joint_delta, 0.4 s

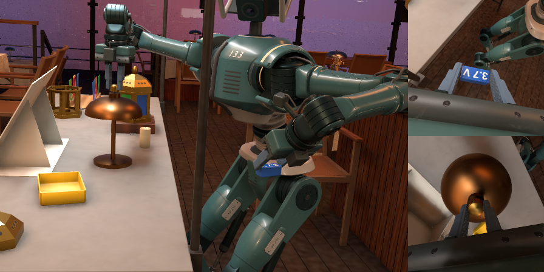R joints 102 38 -80 105 -76 104 -159, 421 -143 247, 0 0 -100, -74 67 -1, 26. L joints 82 114 -87 100 -40 96 -102, 232 455 172, 1 -75 -66, -100 -3 1, 51. Torso joints 345. Base. Camera 816 1340 485, -42 -88 -24, -91 41 6

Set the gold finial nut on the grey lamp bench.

R512495508490511514500474 L500500500500500500500490 B500500500
